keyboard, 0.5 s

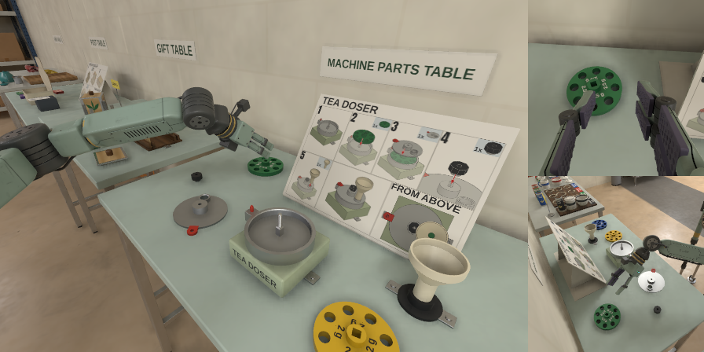R -19 305 718, 51 62 59, 76 0 -65, 50. Camera 425, -1 49 87, 100 1 0

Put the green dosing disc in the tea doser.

> d7 f30 w72 q4
